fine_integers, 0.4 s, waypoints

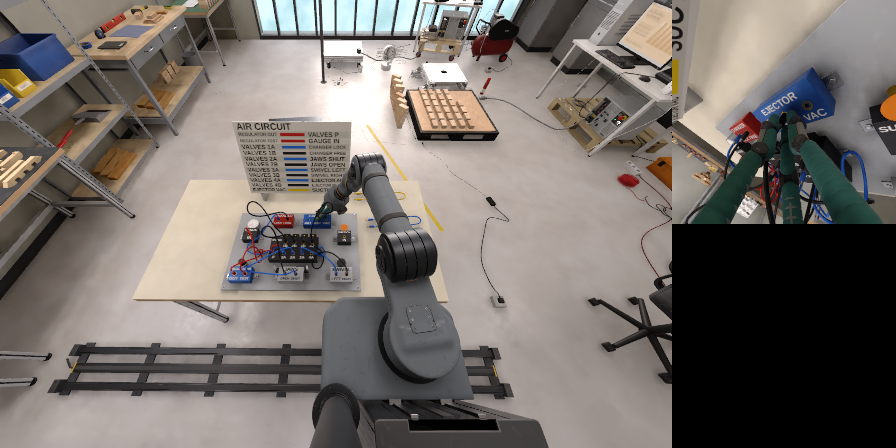R 636 250 61, 0 51 -86, 3 -86 -51, 15. Base. Head 0 57. Camera 7 168 970, 54 0 -84, 0 -100 0
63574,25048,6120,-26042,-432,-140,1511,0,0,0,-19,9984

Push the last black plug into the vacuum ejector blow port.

63470,24961,5619,-26085,-506,25,42,-5,9,-1,-109,9997
